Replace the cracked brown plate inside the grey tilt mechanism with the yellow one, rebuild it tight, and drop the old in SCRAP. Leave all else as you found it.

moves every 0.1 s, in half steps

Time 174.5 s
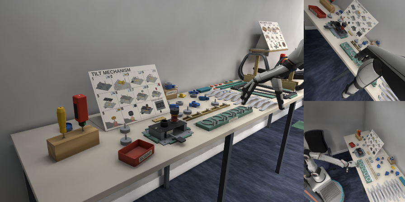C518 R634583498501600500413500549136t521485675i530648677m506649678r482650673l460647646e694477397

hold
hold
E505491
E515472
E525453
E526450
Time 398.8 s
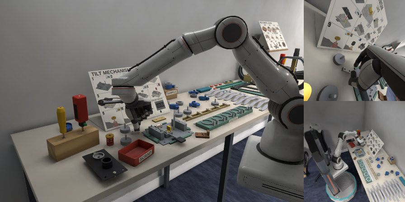C518 R485611486523597510503489599007t524546654i525587656m509562605r486557594l470555584e563502438

R488512494500454503500
R492512496501468504500
R496512498500482503500
R500508500500492503500
hold
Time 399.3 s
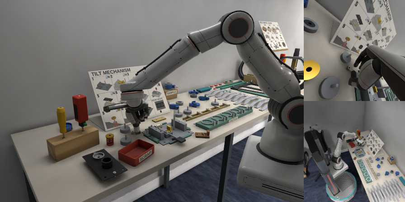C518 R483614486519597515481489598007t524546654i525587656m509562605r486557594l470555584e567498437

R503498500
hold
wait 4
R503500500
R504504502
R503508503
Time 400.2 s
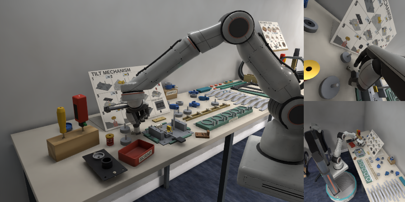C518 R483615486519597515482489598007t524546654i525587656m509562605r486557594l470555584e567498437

R503510503
R503512503
R504512502
R503510500
R503506500
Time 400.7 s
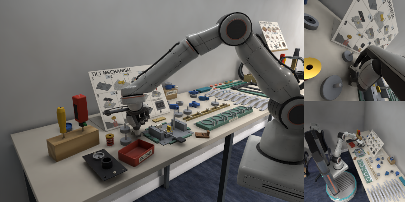C518 R483619486519597515482489598007t524546654i525587656m509562605r486557594l470555584e566499438

hold
hold
Rt500502500i500497500
Rt500505500i501495500
hold
Ri501495500
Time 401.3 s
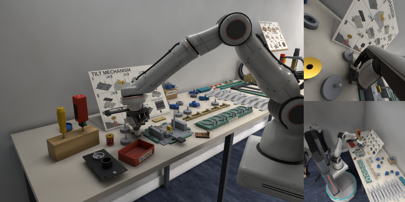C518 R483619486519597515482489598001t524550654i526583657m509562605r486557594l470555584e566499438

Rt500498500i500499500
Rt500500499i500498498m500500498r500501498l500500498
Rt500502498i500497498m500499495r500500496l501501496
R503496500t500504499r500500496
R503494500m500500495r500500496l501501496
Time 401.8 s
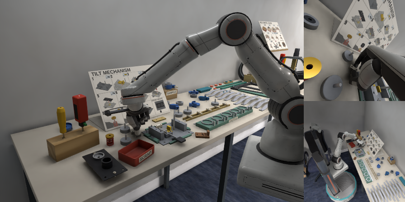C518 R483618486519597515482489598000t524550654i526582656m509561601r486557590l470556580e566499438

R501490502t501503499m500500495r500500496l501501497
R501488502t501503499i501497499r500500496l500501497
R501486502m500500496r500501496l500501497
R503488500m500500496r500501496l500501497
R503490500
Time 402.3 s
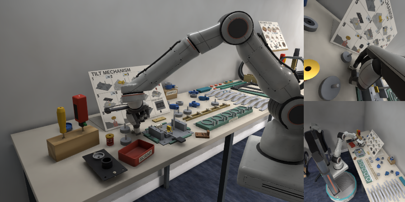C518 R483616486519597515482489598000t525551654i526581656m509562594r486558584l470558575e567498438

Rt500503499i500497499m500501497r499501497l500501498
R501496502
Rr499502498
hold
R503498500
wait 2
R502492499500498500500
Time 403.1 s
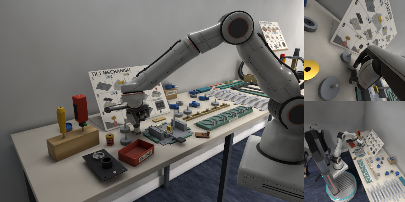C518 R483616486519597515482489598000t524551654i526581656m509563591r485560581l469559574e567498438

R503482500
R507464499498494501500
R516450497500488503500
R536444494501484504500
R560446488499480506500
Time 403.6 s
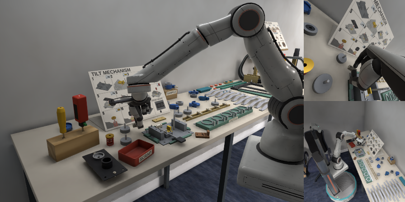C518 R487606486516597516473488596000t524551654i526581656m509563591r485560581l469559574e577491437

R583456485499478506500
R599468482499478506500
R607478480499476506500
R603486481498476504500
R588504485498478504500
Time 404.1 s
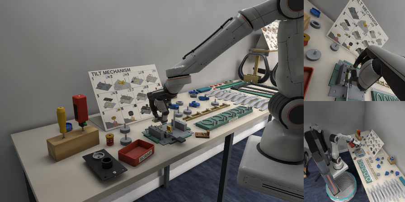C518 R512598481506598519453486587000t524551654i526581656m509563591r485560581l469559574e610478434

R568522489498480504500
R545538495498484501500
R524544498498488501500
R510536500
R504520499500498500500
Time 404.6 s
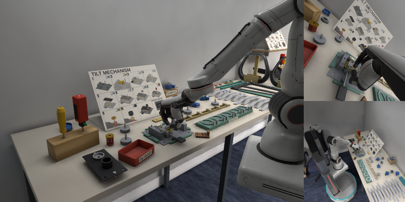C518 R522607479501598518442485580000t524551654i526581656m509563591r485560581l469559574e619477433

R502508499500498500500
hold
hold
R500498500
hold
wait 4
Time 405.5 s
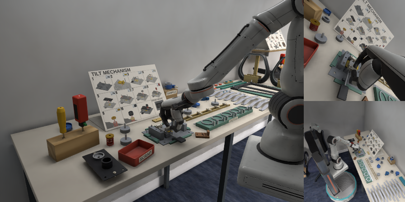C518 R522608479501598518441485580000t524551654i526581656m509563591r485560581l469559574e618477434

R501502502
R501504502t501504499m500501500r500501500
R501508502500502500500
R501510502
R501512502
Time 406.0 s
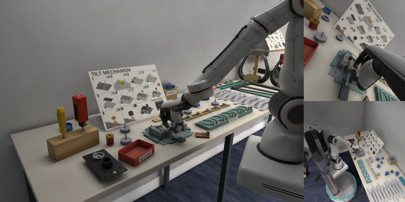C518 R522610479501598518442486580000t525551654i526581656m509564591r486560581l469559574e616478434

R503512500
R501510502
hold
R501504502
hold
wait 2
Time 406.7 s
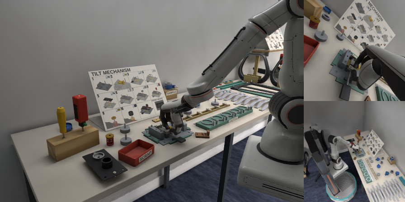C518 R522612479500598518442485580000t525551654i526581656m509564591r486560581l469559574e614478434

hold
R501500502t500502499i500498500
Rt499500500i500499500
R501500502t500499500i500501500
Rt500498500i500502500
R503500500t501497500i500503500
R502498499t500497500i499504500
R500494500i499504500m500499502r500499502l500499502
R500490500m500499507r500500504l501498505
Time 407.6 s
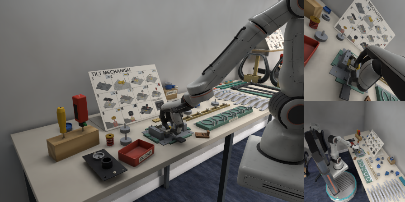C518 R522612479501598518442485580006t525547654i525585656m509563592r486560582l469559574e615478434

R501478502m500498510r500500506l500499505
R501468502m499500509r500499505l500501504
R503462500m499500507r500500504l500500504
R500462500m500500503r500500503
R500470500m500500503r500500503
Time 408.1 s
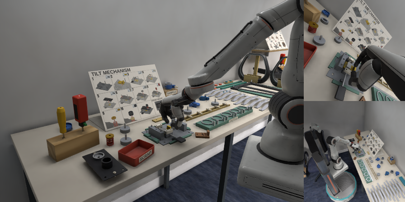C518 R522604479500598518442485580007t524547654i525587657m509562604r486559590l469557581e622477433

R501480502l501499502
Rr500499502
hold
Rr500499502l501499501
hold
Rr500499501
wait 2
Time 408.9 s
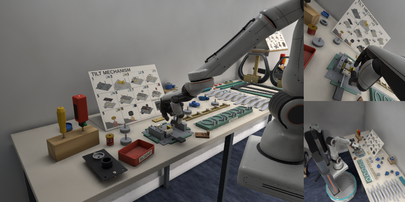C518 R522601479501598518442486580007t524547654i525587657m509562605r486557594l470555584e624477433

Rt500499502i500502503m500500501
Rt500490511i498514514m499501516
Rt499471521i499535521m498513544
Rt499454520i503550516m497554565
Rt500451509i509542506m500582553
Rt498467500i505522499m501571525
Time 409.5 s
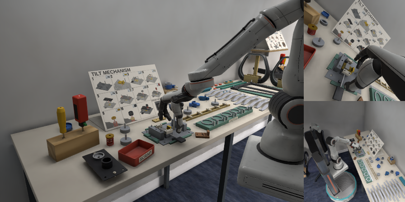C518 R522601479501598518442486580104t524500678i527640679m506611674r486557594l470555584e624477433

Ri506509499m503534503
Rt498495498m502512499
hold
R500496500t499509501i501494501m500495500
R500490500t500515502i500489501m500488500
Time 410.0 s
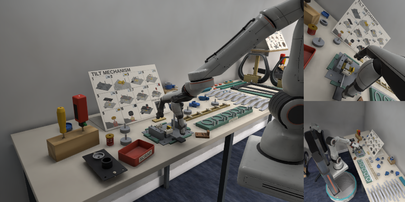C518 R522601479501598518442486580136t521487675i533646678m509647678r486557594l470555584e624477433

R497484497500502500500t500517501i500489500m500488500
R492482491498504501500t500513500m500488500
R484482480497506500500t500511500i501493499m500488500
R473484470497508500500t500513500i501489500m500488500
R467490462497508500500t500514500i500488500m500488500
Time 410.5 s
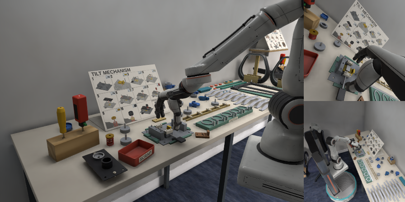C518 R518597475501599517446486583096t522510677i534629678m509626678r486557594l470555584e623477433

R462496456496508501500t500511500i500489500m500488500
R460500453496508501500t500509500i500489500m500488500
R457502450496508501500t500509500i500488500m500488500
R458502451494508499500t500508500i500488500m500488500
R457500453494508499500t500508500i500488500m500488500
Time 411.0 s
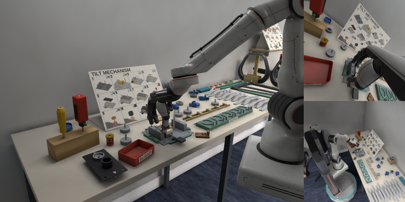C518 R507597462502599514453489588061t521527677i534610678m509607678r486557594l470555584e611478432

R457500453496508501500t500507500i500489500m500495500
R458500451496508501500t500502500i500494500m500496500
R457500450494508502500t500503500i500497500
R457500450494508502500i500498500m500497500
R458500451496508501500t499500500i500499500m500499500
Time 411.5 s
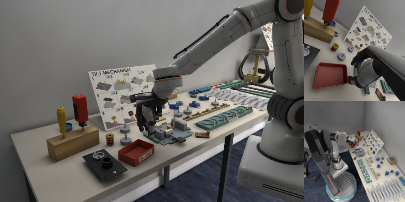C518 R495597448502599510460492592045t521533677i534599678m509599678r486557594l470555584e598481428

R458500451496508501500t500501500
R458500451496508501500m500501500
R458500451495508504500
R460500453495508504500
R460500453496508501500
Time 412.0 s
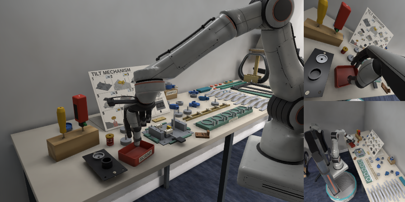C518 R483597434502600507468494595044t521534677i534599678m509599678r486557594l470555584e585487423

R458500451496508501500
R460500453496508501500
R461500452495508504500
R460500453495508504500
R460500453497508503500
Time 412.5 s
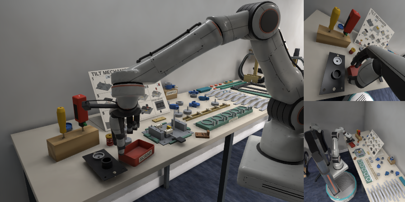C518 R471598420501600503477497597044t521534677i534599678m509599678r486557594l470555584e574495416

R462502456496508501500
R469504461497506503500
R476506470497504503500
R485508478497502503500
R492508491
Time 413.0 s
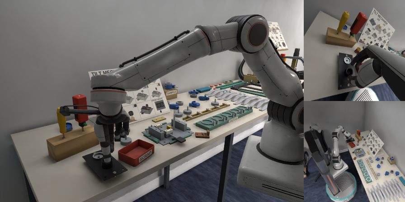C518 R463599411500600501482499598044t521534677i534599678m509599678r486557594l470555584e566503411

R499504498498500501500
hold
hold
R503498500
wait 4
R504500502
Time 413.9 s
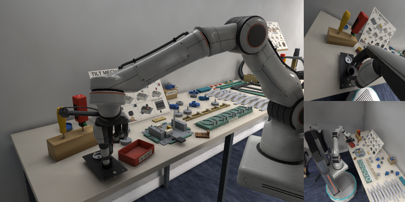C518 R462600410500600500482500598044t521534677i534599678m509599678r486557594l470555584e565503411

R503504503
R503510503500502500500
R503516503
R503520503
R503518503
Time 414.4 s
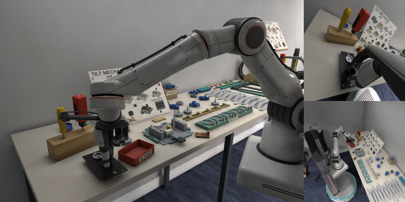C518 R462604411500600501483500599044t521534677i534599678m509599678r486557594l470555584e564504411

R503514500
R503508500
hold
hold
Rt500503500i500496500m500497500
Rt500505500i500494500m500495500
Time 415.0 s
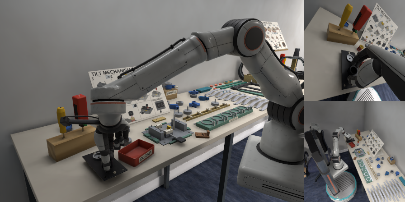C518 R462607411500600501483499599043t521534677i534598678m509599678r486557594l470555584e564505411

Rt500505500i500494500m500495500
Rt500505500i500494500m500495500
Rt500504500i500499500m500495500
Rt500499500m500495500
Rt500502499i500497499m500500499
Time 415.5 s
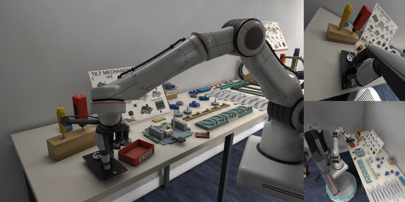C518 R462607411500600501483499599033t521538677i534593679m509591678r486557594l470555584e564505411

Rt501512497i499491498m500496498r500500498l500500499
Rt502521495i498488497m500493497r500500496l501500496
Rt502521494m500492497r500500496
Rr500500496l501501496
R501496502500500503500t502520494i498489497r500500496l501501496
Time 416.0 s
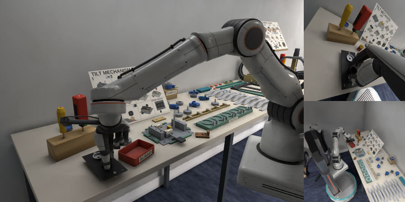C518 R462607411500600501483499599029t521541676i534591678m509591677r486557588l470556579e564505411

R503492500501500504500t502521495i498488497m499492497r500501496
R504488499502500509500t502521494r500501496l500501497
R506486501503500513500i498487496m500491497r500501496l500501497
R506484501504500515500t502523493i498485495m500490496r499501496l500501497
R504484499504500512500t502526492i498483495m500489496r499501496l500501497
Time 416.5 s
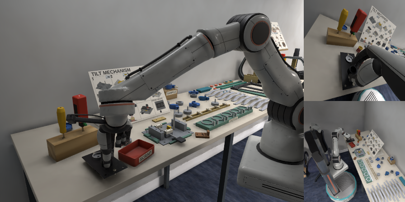C518 R463605411490599503483495598029t521542676i534592679m509591677r486558582l470558574e567502411

R504486499503500507500r499501497
R504488499502500506500t503526492r500502498l500501498
R503490500l500501499
hold
hold
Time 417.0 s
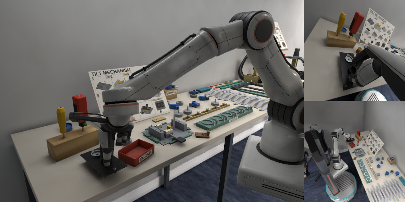C518 R462603411487599504483494598028t520542676i535592679m509590677r486560580l469559572e569500411

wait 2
R503494500501500502500
R503492500501502502500
R504484502501506502500
R505472503501510502500t505526493r499501499
R510460512500518500500
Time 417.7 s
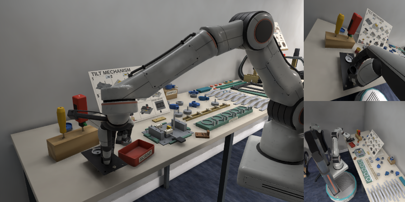C518 R463601411487599505487493599028t520542676i535592679m509590677r486560580l469559572e569500410

R519450523500528500500
R532448543501536502500
R545450559501542502500
R555458574500546500500
R559466583502546499500t503526492i496482494r500501500
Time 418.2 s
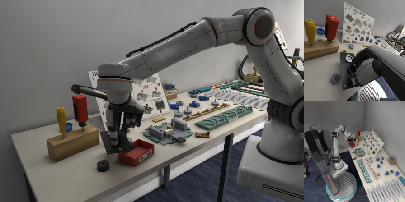C518 R472589424488599508521494598028t522542677i535592679m509590677r485561579l469559572e571497415

R565472587502546499500
R565472587503546500500
R565470587503546497500
R563470588503546497500
R563472588503546497500
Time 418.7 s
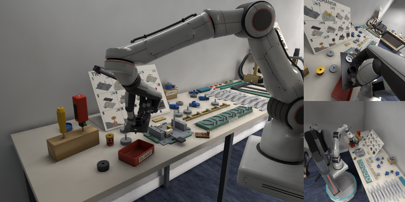C518 R488582447492599513560494580028t522542677i534592679m508590677r486561579l469559572e575492425

R565472587503546497500
R564470590502546499500
R562472586502544499500
R562474586503546497500
R562476584503546497500
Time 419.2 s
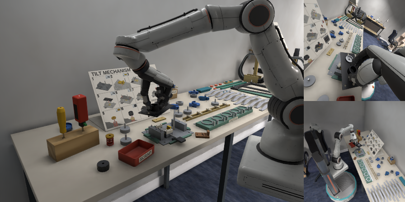C518 R505575470498599515587495548028t522542677i534592679m508590677r486561579l469559572e579489435

R553492573503544497500
R543512560503542497500
R530528540502536496500
R519534523502528496500
R509528508502518499500
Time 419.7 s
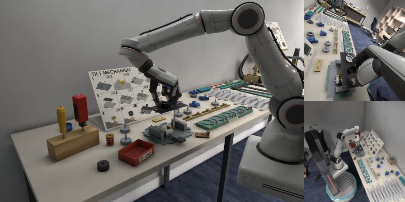C518 R515579483505599515599493515028t522542677i534592679m508590677r486561579l469559572e577492443

R504518502502508499500
R503506500
hold
hold
hold
hold
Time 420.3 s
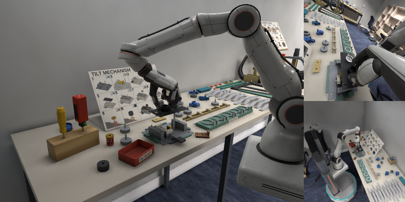C518 R515582484505599515599493511028t522542677i534592679m508590677r486561579l469559572e575493444

R503498500
R504500499501498502500
R506504501501494502500
R506506501501494502500
R503508500
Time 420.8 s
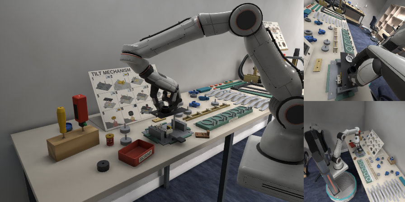C518 R515585484504599516599494515028t522542677i534592679m508590677r486561579l469559572e576492443

R503508500
R503506500500500500500
hold
R503498500
hold
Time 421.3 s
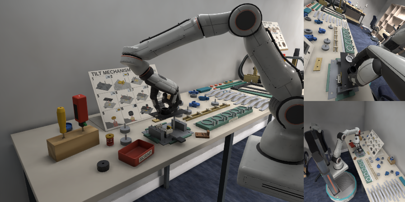C518 R515586484503599515599494515028t522542677i534592679m508590677r486561579l469559572e576492443

R503496500
hold
Rt502525492m500491497
hold
hold
hold
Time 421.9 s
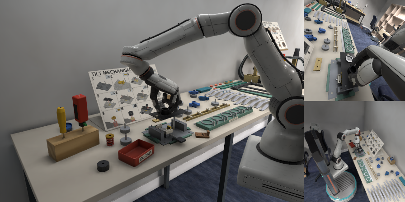C518 R515586484503599515599494515028t521542676i534592679m508590677r486561579l469559572e576492443

R503502500
R503510500
R503522500
R503530500
R502534499
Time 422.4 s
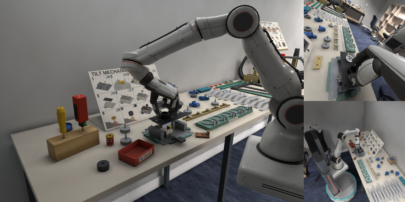C518 R515592484504599516599494514028t521541677i534591678m508590677r486561579l469559572e574494443

R502530499
R503526500
R504518502
R503502500
hold
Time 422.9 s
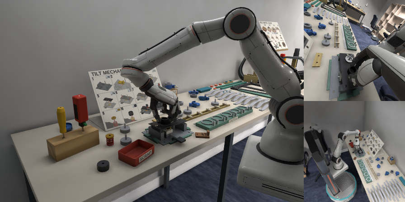C518 R515598484504599516599494515028t520541677i533592678m508589677r486561579l469559572e572495444

hold
hold
hold
R503496500502500499500
R502496499504502499500
R500496500506504498500
